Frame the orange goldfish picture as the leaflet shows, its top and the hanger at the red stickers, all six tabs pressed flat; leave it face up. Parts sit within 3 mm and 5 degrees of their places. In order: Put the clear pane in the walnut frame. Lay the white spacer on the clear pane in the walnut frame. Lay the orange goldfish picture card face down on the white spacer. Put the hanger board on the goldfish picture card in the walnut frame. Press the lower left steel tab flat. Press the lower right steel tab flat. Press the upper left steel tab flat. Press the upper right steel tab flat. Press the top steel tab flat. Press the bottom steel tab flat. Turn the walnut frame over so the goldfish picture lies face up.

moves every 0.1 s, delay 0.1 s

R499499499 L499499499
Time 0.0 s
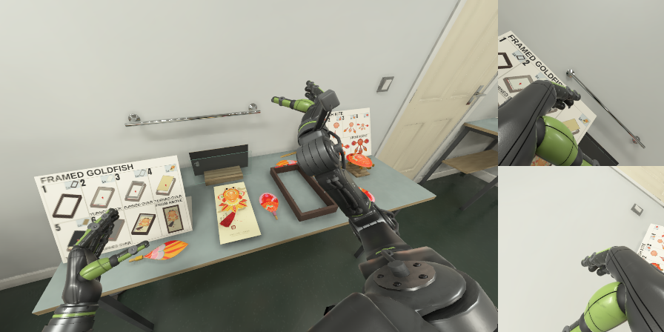C537 R527532375447483583584480550096t515488623i521606624m504606625r487607622l472604602e580603319 L427591309555490583582529450096t515512623i521394624m504394625r487393622l472396602e436635190

B504501501
B511502504
B516502507
B513501506
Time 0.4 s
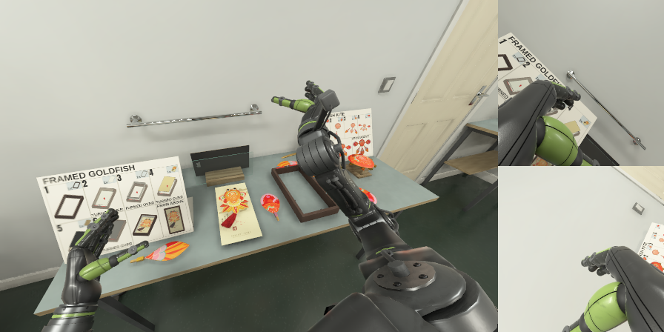C537 R527531375447482583585480550096t515488623i521606624m504606625r487607622l472604602e580603319 L427590309555490583582529450096t515512623i521394624m504394625r487393622l472396602e435635191

hold
R502498497
hold
L501499497
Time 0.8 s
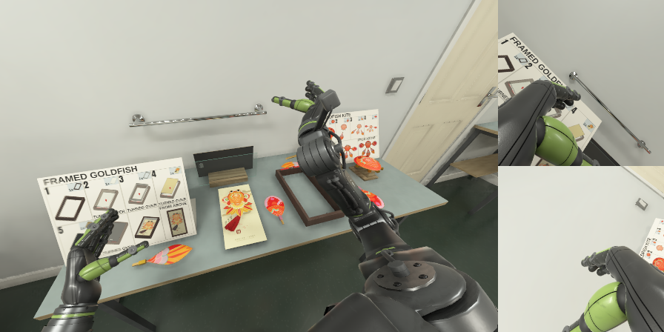C537 R528532374447483583585480550096t515488623i521606624m504606625r487607622l472604602e581603318 L427590308555490583581529450096t515512623i521394624m504394625r487393622l472396602e436635190

hold
hold
hold
hold
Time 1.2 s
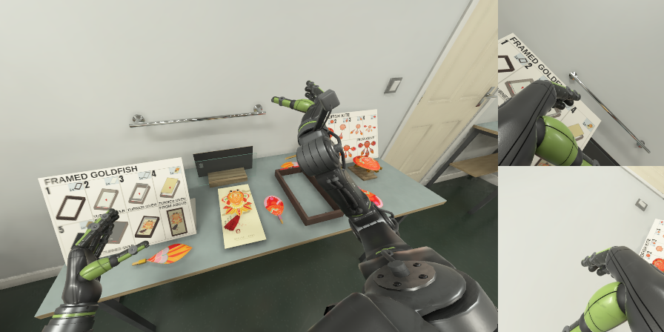C537 R527532375447483583584480550096t515488623i521606624m504606625r487607622l472604602e580603319 L427591309555491583582529450096t515512623i521394624m504394625r487393622l472396602e435635190

hold
hold
R497501502499500499500
R492505509496499496500
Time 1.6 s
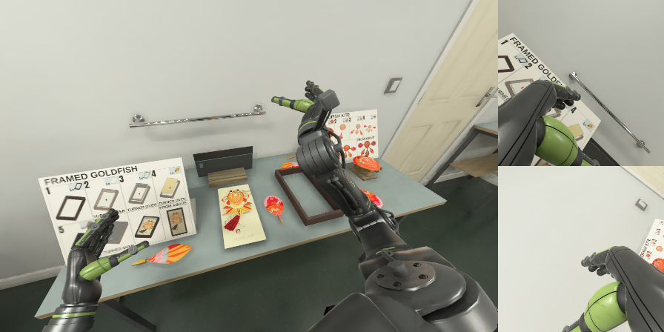C537 R527532375447483583584480550096t515488623i521606624m504606625r487607622l472604602e580603319 L427591309555490583582529450096t515512623i521394624m504394625r487393622l472396602e435635190

R486511517492497492500
R480517524489496488500e493495507
R474524530486494485500e490496509
R468529534483492482500e488492513
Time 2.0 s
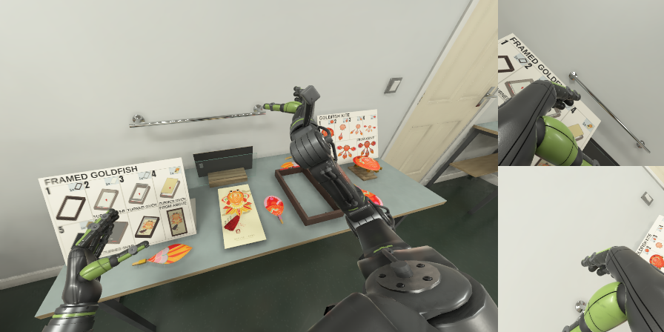C537 R520539383442501582579476556096t515488623i521606624m504606625r487607622l472604602e579602321 L427591309555490583582529450096t515512623i521394624m504394625r487393622l472396602e435635190

R464534535481489479500e487489515
R461537534481486477500
R460540531480483476500
R461540526481481476500
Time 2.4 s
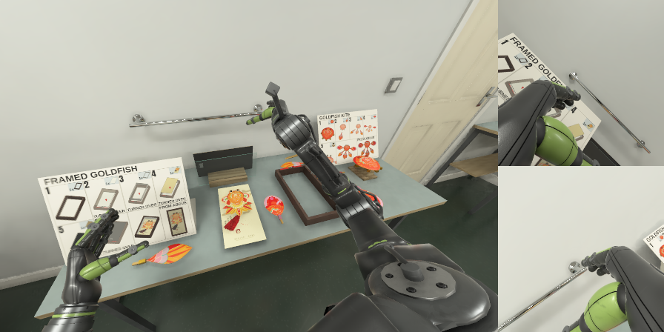C537 R504555398436541565559472576096t515488623i521606624m504606625r487607622l472604602e573597327 L427591309555491583582529450096t515512623i521394624m504394625r487393622l472396602e436635190

R463538520482480477500
R466534515483478478500e485476516
R471528511484477481500e487473515
R477521508487478485500e487474513
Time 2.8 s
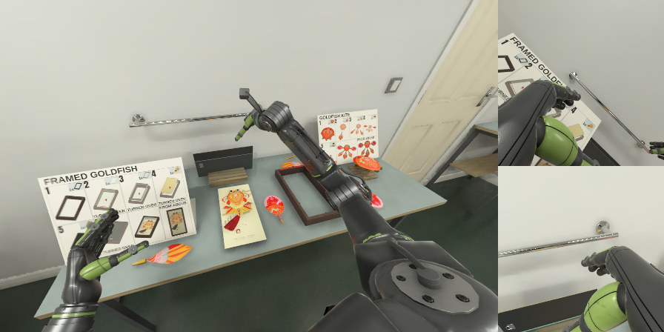C537 R489573405441575530524480595096t515488623i521606624m504606625r487607622l472604602e566589333 L427591309555491583582529450096t515512623i521394624m504394625r487393622l472396602e436635190

R480515506489479488500e488475511
R485509504491481490500e488476510
R489504503493483493500e489478508
R492499502495485496500e492480506
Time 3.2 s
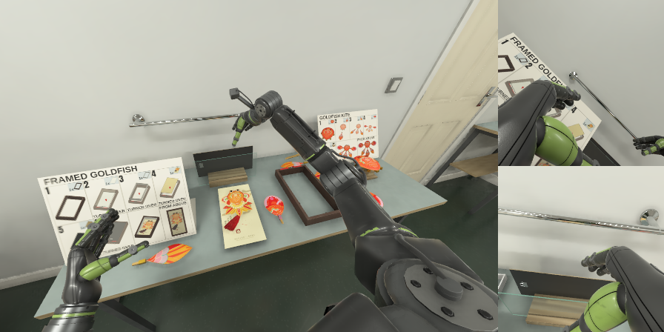C537 R483580407449586504495493600096t515488623i521606624m504606625r487607622l472604602e561578338 L427591309555491583582529450096t515512623i521394624m504394625r487393622l472396602e436635190

R495496503497488498500e495482504
R497496502498491499500e496486503
R499495501499494499500e496491502
R499496500499496500500e497495501
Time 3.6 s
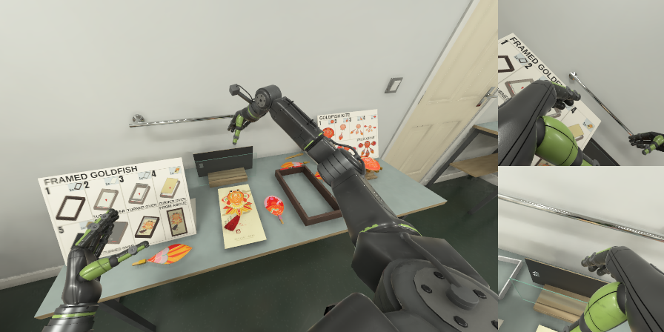C537 R480580408454588489475500597096t515488623i521606624m504606625r487607622l472604602e558571340 L427591309555490583582529450096t515512623i521394624m504394625r487393622l472396602e436635190

Re498497501
R500499499
R500499499
hold
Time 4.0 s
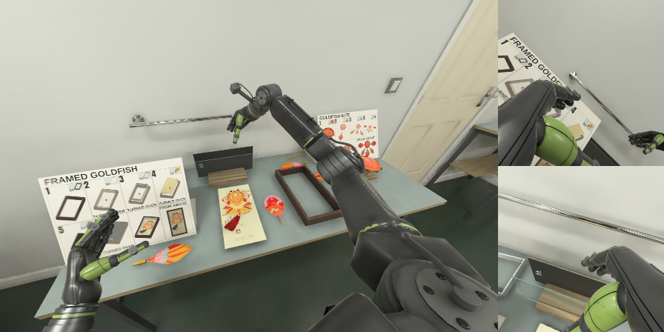C537 R480579408455588487473500596096t515488623i521606624m504606625r487607622l472604602e557569341 L427591309555490583582529450096t515512623i521394624m504394625r487393622l472396602e436635190

hold
hold
R499498498
R499497497
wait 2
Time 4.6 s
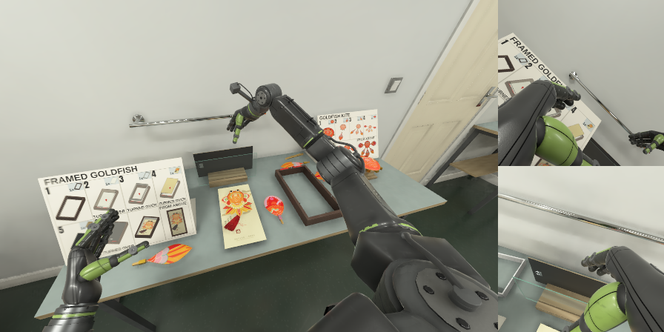C537 R480579408454588487473500596096t515488623i521606624m504606625r487607622l472604602e557569341 L427591309555491583582529450096t515512623i521394624m504394625r487393622l472396602e436635190

R500500500t500501500i500499500m500499500r500499500l500499500
R499506502t500511501i500488501m500488500r500488500l500491505
R498514506i500487501
R497525512t500515501i500486501m500488500r500489500
R496535516t500513500i500488500m500488500r500488500l501490504
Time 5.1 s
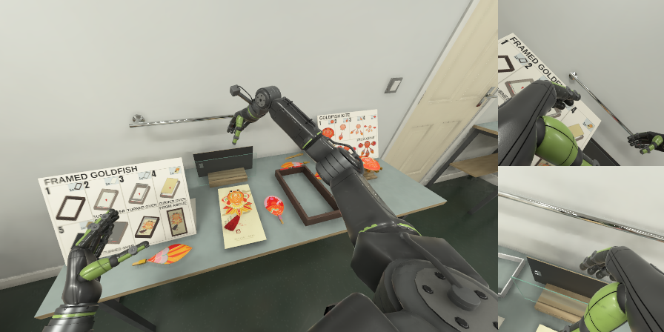C537 R480582409454588487473500596085t515496624i521595625m504597625r488597622l472598606e556570341 L427591309555491583582529450096t515512623i521394624m504394625r487393622l472396602e436635190

R495541519t500513500i500488500m500488500r500488500l501489502
R495540518501500499500t500512500i500490500m500488500r500488500l500488502
R496529514t500505500i500499500
R498519508t500508500i500497500m500499500r500494500l500495500
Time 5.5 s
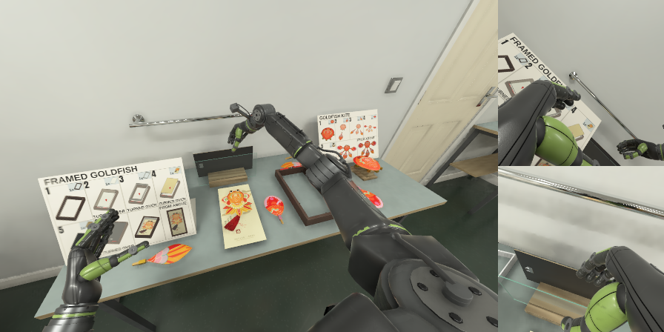C537 R478596416455588487473501596059t515510624i521583626m504585625r488585622l473586610e550575340 L427591309555491583582529450096t515512623i521394624m504394625r487393622l472396602e436635190

R499508503t500502500i500495500m500496500r500496500
Rt500503500i500495500m500495500r500496500l500497500
Rt500504500m500497500
Rt501516497i500493499m500496499
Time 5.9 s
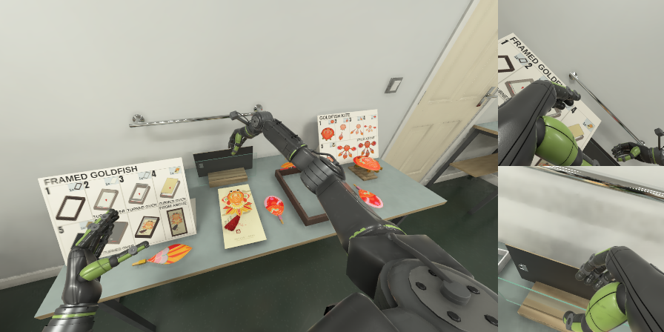C537 R477604420455588487473500596046t515517624i521577626m504578625r488578622l473579609e547577340 L427591308555490583582529450096t515512623i521394624m504394625r487393622l472396602e436635190

Rt500503500i500496500m500499500r500494500l500494500
R498502499t500502500i500495500m500495500r500495500l500497500
R495506498l500496500
R491511498t500504500i500497500m500499500
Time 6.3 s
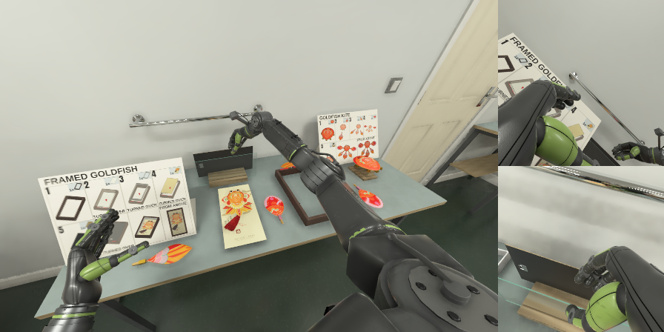C537 R477604420455589488473500596034t516525623i521572625m504575625r488574622l472576610e547577340 L427591308555491583582529450096t515512623i521394624m504394625r487393622l472396602e436635190

R489515498t501515497i500492498m500498499
R489517497t500499500i500501500m500499500
R490515497500499500500i500502500m500498500
R493512497
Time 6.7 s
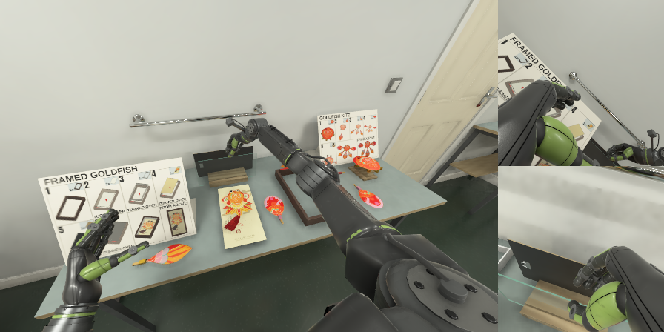C537 R473611419455589488473500596022t516532623i521566624m504572625r488572622l472574610e544579340 L427591308555491583582529450096t515512623i521394624m504394625r487393622l472396602e436635190

R494510498
R496507498
R497503498
hold
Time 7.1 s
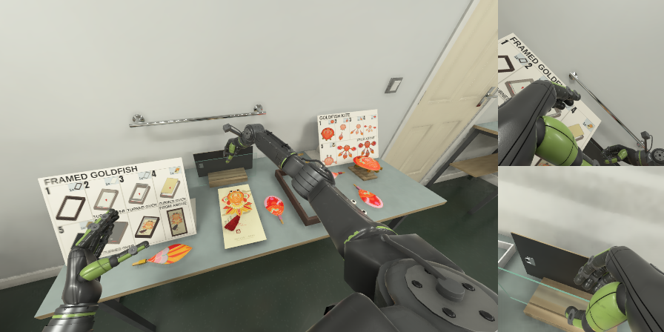C537 R470616419455589487472500596033t515523624i521570625m504571625r488572622l472574610e542581339 L427591308555491583582529450096t515512623i521394624m504394625r487393622l472396602e436635190

R500499499
hold
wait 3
Rt500504500i500496500m500496500r500495500l500495500
hold
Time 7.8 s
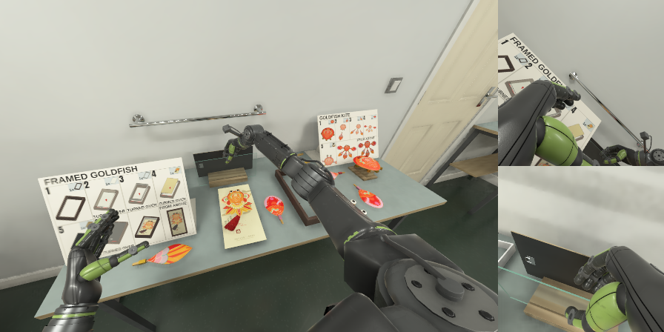C537 R470616419455589487472500596033t515523624i521570625m504571625r488572622l472574610e542582339 L427591308555490583582529450096t515512623i521394624m504394625r487393622l472396602e436635190

Rt500504500i500496500m500495500r500495500
Rt500503500i500496500m500495500r500495500l500494500
Rt500503500i500496500r500495500l500494500
Rt500503500i500496500m500495500r500495500l501494500
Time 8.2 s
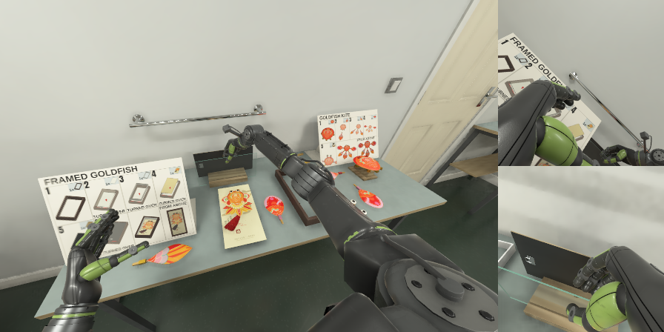C537 R470616419455589487472500596024t515527624i521566625m504565625r488566622l472568610e542582339 L427591308555491583582529450096t515512623i521394624m504394625r487393622l472396602e436635190

Rt500503500i500495500m500495500r500494500l501494500
Rt500504500i500495500r500495500l500494500
Ri500495500m500495500r500494500l500494500
Rt500504500i500495500m500495500r500494500l500494500
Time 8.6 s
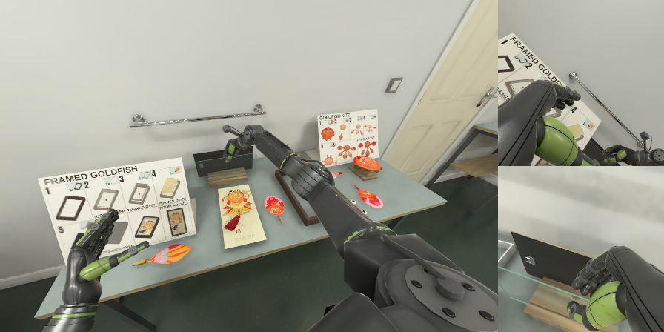C537 R470616419455589487472500596014t515531624i521560625m504560625r488559622l473560610e542582339 L427591308555491583582529450096t515512623i521394624m504394625r487393622l472396602e436635190

Rt500504500i500495500m500495500r500494500l500495500
Rt499504500i500495500m500495500r500495500
Rt499504500i500495500m500495500
Rt500504500i500496500
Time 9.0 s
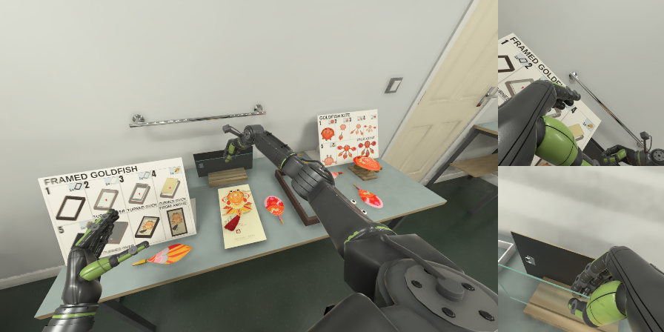C537 R470616419455589487472500596004t515535624i521554626m504554625r488552622l472554610e542582339 L427591308555491583582529450096t515512623i521394624m504394625r487393622l472396602e436635190

Rt500501500i500498500m500499500l500498500
Rt501505498i500497498m500499499r500498499l500496500
Rt501511496i499495497m500498498r500497499
Rt501515495i499494497m500497498
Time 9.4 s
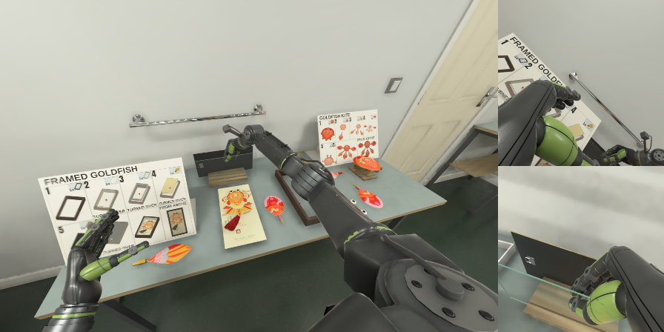C537 R470616419455589487472500596000t515536625i521551626m504551625r487551622l472552610e542582339 L427591308555491583582529450096t515512623i521394624m504394625r487393622l472396602e436635190

Rt501513495l501498499
Ri500494498r501497499
Rm500497499
hold
Rt501513496
R500497499
R500494499
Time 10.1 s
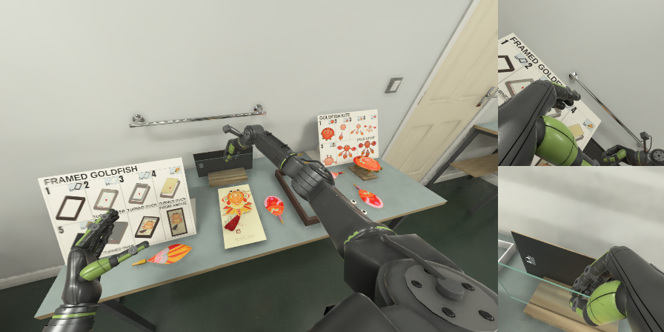C537 R470616419455589487472500596000t515538624i521550625m504551625r488550622l472550609e542582339 L427591308555491583582529450096t515512623i521394624m504394625r487393622l472396602e436635190

R500490499
R500485498
R502479498499502501500
R505473498499503501500e508488503
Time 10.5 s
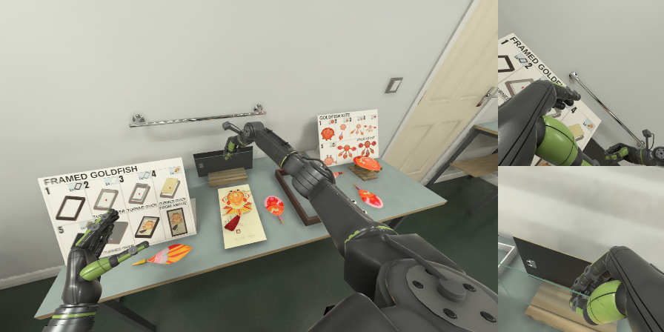C537 R470613418455588487472500596000t515538624i521550625m504551625r488550622l472550609e542580339 L427591308555491583582529450096t515512623i521394624m504394625r487393622l472396602e436635189

R513470496498506501500
R522469494496509502500
R530472492494513503500
R535475491493515504500
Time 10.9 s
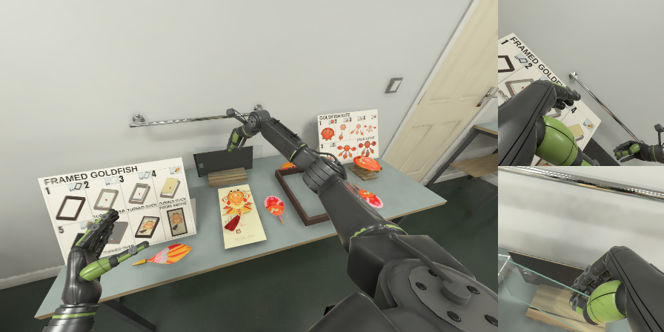C537 R476600417451587488483504598000t515538624i521551625m504551625r488549622l473548609e549577340 L427591308555490583582529450096t515512623i521394624m504394625r487393622l472396602e436635189

R538480491493516504500
R539483491493517504500
R538485490493517504500
R537486490493516504500
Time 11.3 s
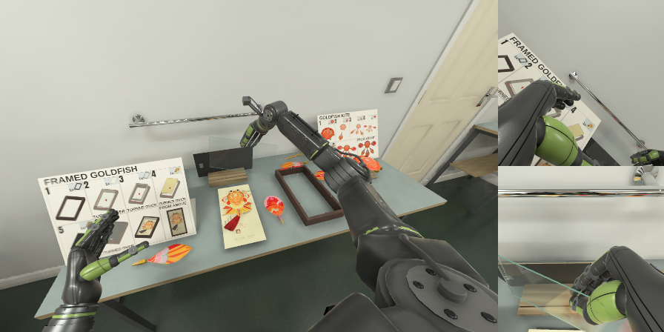C537 R492592414444582493507513599000t515538624i521551625m504551625r488549622l473548609e563576338 L427591308555491583582529450096t515512623i521394624m504394625r487393622l472396602e435635190

R537489490492516504500
R537491490492516504500e528494490
R537493490493516504500
R538494489493516504500
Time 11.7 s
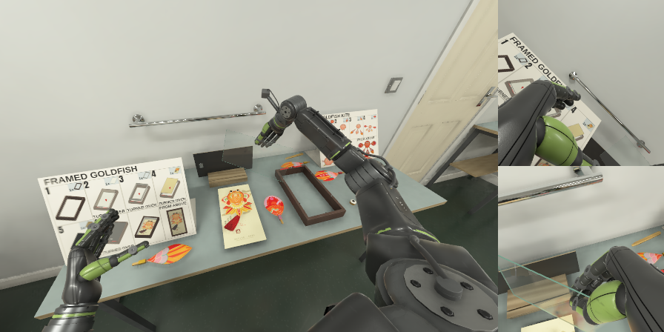C537 R508588411438578498529525592000t515538624i521551625m504551625r488549622l473548609e575574334 L427591309555491583582529450096t515512623i521394624m504394625r487393622l472396602e435635190

R538497489493517503500
R537499490493517503500
R536501490493516504500
R536503490493516504500
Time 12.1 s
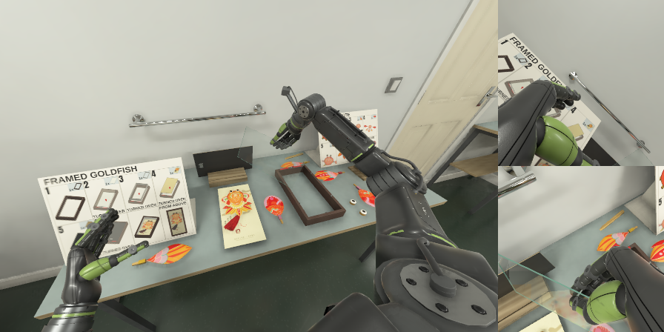C537 R524588407434575507549536579000t515538624i521551625m504551625r488549622l473548609e586573329 L427591309555491583582529450096t515512623i521394624m504394625r487393622l472396602e435635190

R537505489493516504500
R537507489493516504500
R537509490493516504500
R536511490493516504500
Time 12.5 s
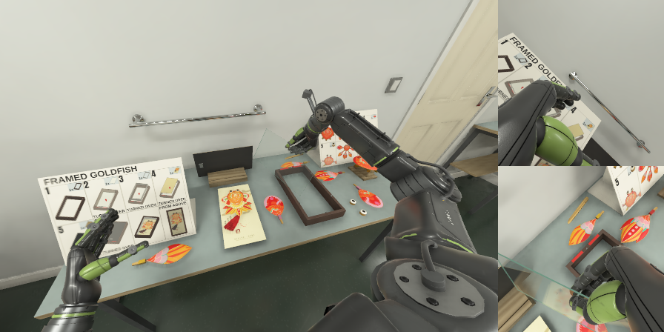C537 R540591404432572516564547561000t515538624i521551625m504551625r488549622l473548609e596571322 L427591309555491583582529450096t515512623i521394624m504394625r487393622l472396602e435635190

R536513490493517504500
R536515490493517504500
R536518490493516503500
R534519490493515503500
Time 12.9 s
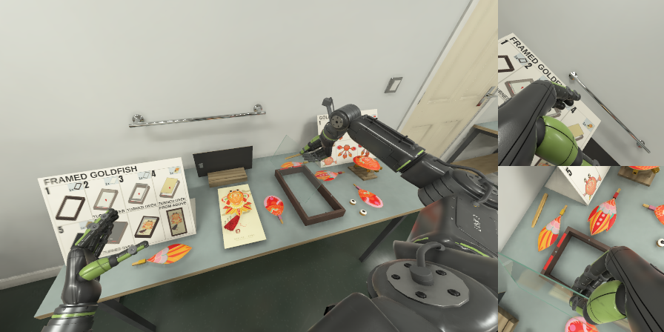C537 R556597400433570525573557538000t515538624i521551625m504551625r488549622l473548609e605567314 L427591309555491583582529450096t515512623i521394624m504394625r487393622l472396602e435635190

R528517492494513503500
R519512494496509502500
R511507496498505501500
hold
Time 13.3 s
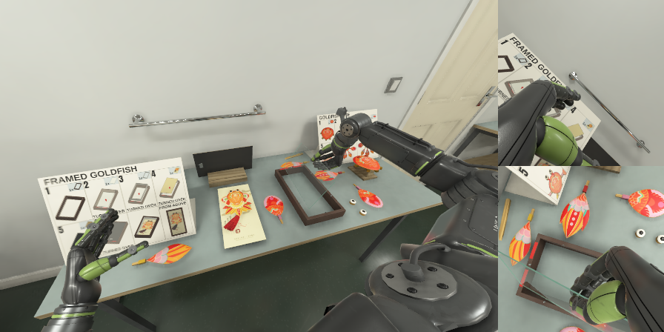C537 R567604398435569531576562521000t515538624i521551625m504551625r488549622l473548609e609562308 L426591309555491583582529450096t515512623i521394624m504394625r487393622l472396602e435635190

hold
hold
hold
hold
R499499500
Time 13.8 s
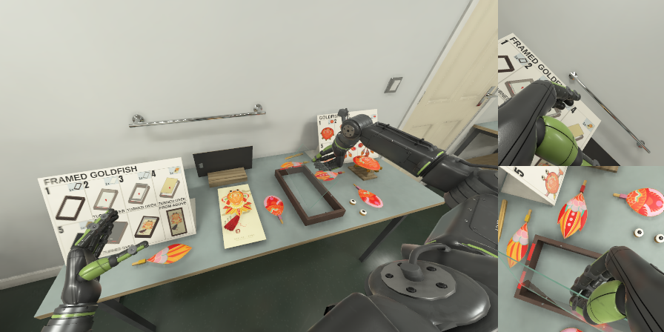C537 R567605398435569531576562520000t515538624i521551625m504551625r488549622l473548609e610562307 L426591309555491583582529450096t515512623i521394624m504394625r487393622l472396602e435635190

hold
hold
hold
R499500500501498500500
R499503500503496500500
